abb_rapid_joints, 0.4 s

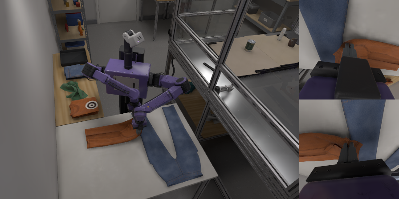R joints 132 -2 69 113 93 64 -118, 330 107 80, 22 10 -97, -43 90 0, 5. L joints 132 39 48 114 -43 -77 105, 454 152 77, 1 -3 -100, 43 -90 3, 3. Torso joints 624. Base. Camera 1378 251 1329, -71 -3 -70, -12 99 7
T_ROB_R: MoveAbsJ [132.4,-2.3,68.7,112.8,93.2,63.8,-117.8], vmax, fine, tool0;
T_ROB_R: g_MoveTo 5.4;
T_ROB_L: MoveAbsJ [131.6,38.6,47.8,113.9,-42.7,-77.0,105.4], vmax, fine, tool0;
T_ROB_L: g_MoveTo 2.8;
Set_torso [624.3];
Set_base [0.0,0.0,0.0];

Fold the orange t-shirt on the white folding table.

T_ROB_R: MoveAbsJ [135.5,-2.3,74.4,108.9,97.5,70.7,-123.5], vmax, fine, tool0;
T_ROB_R: g_MoveTo 6.6;
T_ROB_L: MoveAbsJ [138.2,42.1,48.2,115.1,-35.5,-86.1,106.0], vmax, fine, tool0;
T_ROB_L: g_MoveTo 0.0;
Set_base [-0.1,0.0,0.0];
